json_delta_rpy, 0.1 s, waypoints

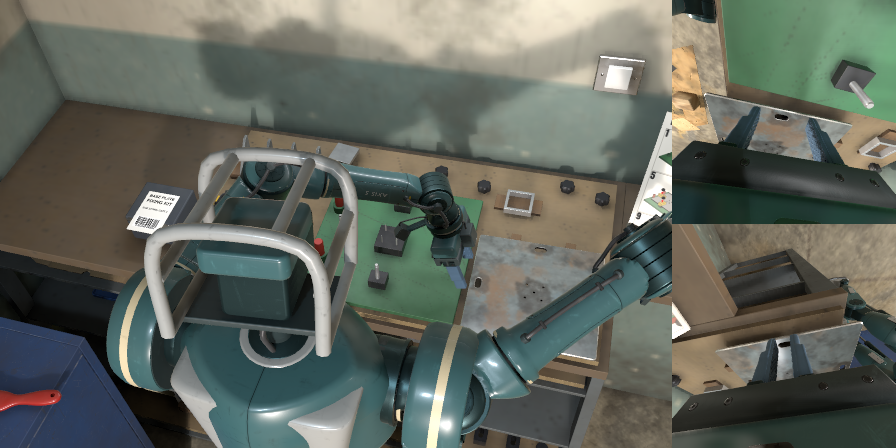R 470 -448 83, 1 28 -96, -100 -2 -2, 18. L 469 -166 86, 0 -29 -96, 100 2 0, 64. Base. Camera -429 -300 1280, 60 26 -76, 30 -95 -9

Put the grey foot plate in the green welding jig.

{"right": {"position": {"x": 2.7, "y": -3.8, "z": 0.0}, "rotation": {"roll": -0.2, "pitch": 0.2, "yaw": -0.1}}, "left": {"position": {"x": -0.7, "y": 0.5, "z": -0.7}, "rotation": {"roll": 0.0, "pitch": -0.1, "yaw": -0.1}}, "base": {"forward": -0.4, "left": 0.0, "turn_left": 0.0}}
